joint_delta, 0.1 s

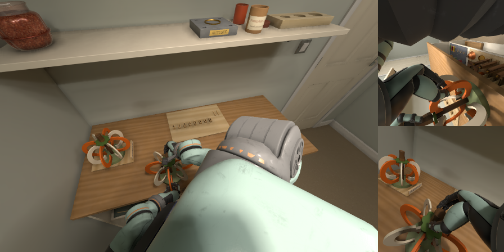R joints -28 23 -10 140 20 -83 91, 284 -273 187, 26 30 -92, 75 -66 0, 33, tips 13 15 104, 18 61 106, 4 62 105. L joints 26 8 -78 94 46 -40 -64, 205 -192 116, 52 -52 -68, 72 69 2, 1, tips 12 -30 105, 17 -44 105, 2 -43 105. Torso joints 441. Base. Head -57 49. Camera 33 -66 750, 36 -55 -76, -84 -55 0

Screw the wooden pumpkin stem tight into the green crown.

R510717517464689703340504t500499500i500503500m500502500 L499501501502500499501499t502486495i500506498m502509495 B500500500
